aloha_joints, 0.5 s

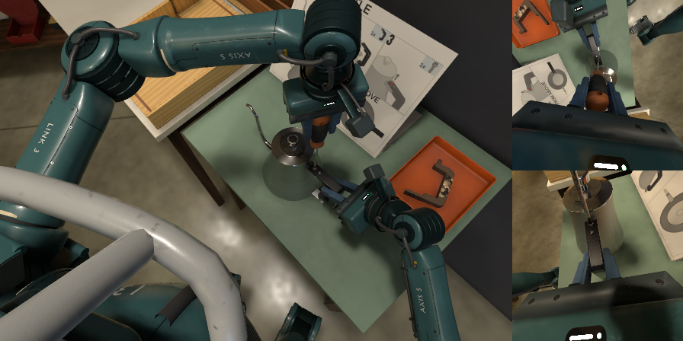R joints 12 30 -22 114 -115 67 -36, 438 -82 122, 30 73 -61, 92 -38 0, 22. L joints 99 8 -85 81 -83 98 -70, 460 -29 306, 1 0 -100, -60 80 -1, 31. Torso joints 405. Base. Camera 181 -96 782, 32 26 -91, 42 -90 -11
[1.727, 0.137, -1.476, 1.407, -1.444, 1.703, -1.214, 0.29, 0.217, 0.527, -0.389, 1.985, -2.012, 1.166, -0.625, 0.20, 0.405, 0.000, 0.000, 0.000]

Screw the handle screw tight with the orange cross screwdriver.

[1.706, 0.118, -1.442, 1.383, -1.466, 1.736, -2.144, 0.01, 0.217, 0.527, -0.388, 1.986, -2.013, 1.167, -0.624, 0.00, 0.405, 0.000, 0.000, 0.000]
